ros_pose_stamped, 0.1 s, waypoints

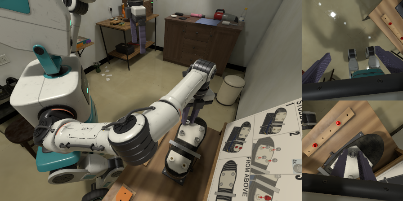R 535 -283 170, 0 1 -100, 98 -19 0, 28. L 433 81 387, 0 0 -100, 0 -100 0, 128. Base. Camera 251 -575 660, 25 67 -70, 93 -36 0
right_pose: {position: {x: 0.5355, y: -0.2830, z: 0.1701}, orientation: {x: -0.771, y: -0.637, z: 0.000, w: 0.003}}
right_gripper: {position: 0.0281}
left_pose: {position: {x: 0.4327, y: 0.0805, z: 0.3867}, orientation: {x: 1.000, y: 0.001, z: 0.000, w: 0.000}}
left_gripper: {position: 0.1280}
base: {forward: 0.0000, left: 0.0000, turn_left: 0.000}

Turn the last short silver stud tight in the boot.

right_pose: {position: {x: 0.5359, y: -0.2836, z: 0.1707}, orientation: {x: -0.431, y: -0.902, z: -0.002, w: 0.001}}
left_pose: {position: {x: 0.4328, y: 0.0807, z: 0.3866}, orientation: {x: 1.000, y: 0.001, z: 0.000, w: 0.001}}
base: {forward: 0.0000, left: -0.0001, turn_left: 0.000}
